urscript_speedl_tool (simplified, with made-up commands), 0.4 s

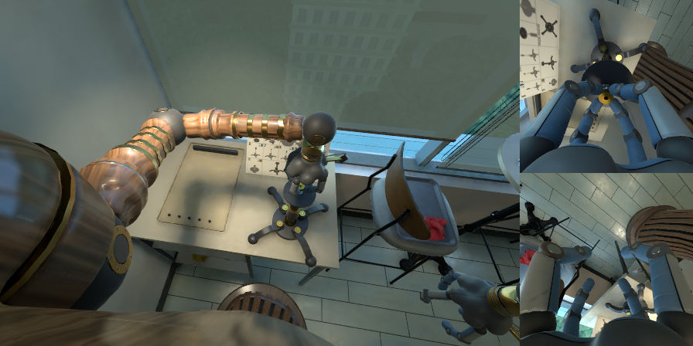R 555 774 30, 0 100 0, -95 0 31, 80, tips 0 -50 179, 50 0 179, 0 50 179, -50 0 179. L 143 676 387, -1 100 0, 80 1 -60, 24, tips 0 21 178, 22 0 178, 1 -22 178, -22 -1 179. Base. Camera 1902, 0 84 55, 100 0 0

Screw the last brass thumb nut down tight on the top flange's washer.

right: speedl(in_tool([0.000, 0.000, 0.000, 0.00, 0.00, 0.00]), a=5)
right: rq_move(151)
right: set_thumb([0.000, 0.000, 0.000])
right: set_index([0.000, 0.000, 0.000])
right: set_middle([0.000, 0.000, 0.000])
right: set_ring([0.000, 0.000, 0.000])
left: speedl(in_tool([-0.001, 0.004, 0.004, 0.00, 0.00, 0.00]), a=5)
left: rq_move(243)
left: set_thumb([0.000, 0.000, 0.000])
left: set_index([0.000, 0.000, 0.000])
left: set_middle([0.000, 0.000, 0.000])
left: set_ring([0.000, 0.000, 0.000])
set_base([0.000, 0.000, 0.000])
